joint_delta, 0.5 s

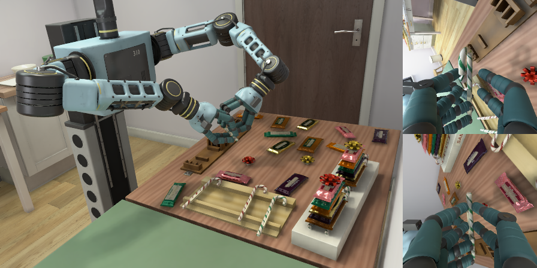R joints 102 48 -112 123 -128 35 52, 504 -31 141, 54 54 -65, -46 -46 -76, 3, tips 19 -9 131, 19 10 132, -19 12 131, -19 -8 131. L joints 105 20 -124 68 -16 77 70, 468 21 138, -47 -55 -68, 50 47 -73, 25, tips 19 21 131, 19 -20 131, -19 -20 131, -19 21 131. Torso joints 642. Base. Camera 924 -811 544, -51 76 -41, 85 52 -8

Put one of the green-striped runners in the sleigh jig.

R500500500500500500500497t500509496i500485493m500487494r500513494 L498500500508498490502486t500492500i500508500m500508500r500493500 B500500500
